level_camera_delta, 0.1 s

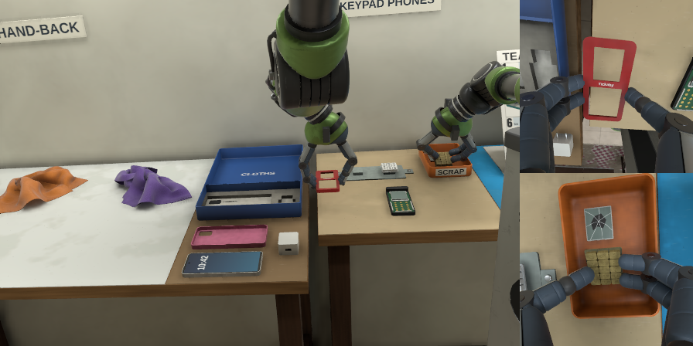R 405 546 1245, 0 93 38, 100 4 -8, 25, tips 0 -21 129, 12 21 131, -12 21 131. L 106 507 1093, 0 100 0, 100 0 -9, 43, tips 0 29 145, 12 -31 146, -12 -31 146. Base. Camera 573, -3 40 92, 100 9 0

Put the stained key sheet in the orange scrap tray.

R484473499495500500503t500498500i500502500m500502500 L500500500500500500485t500466486i500533487m500533488 B500500500
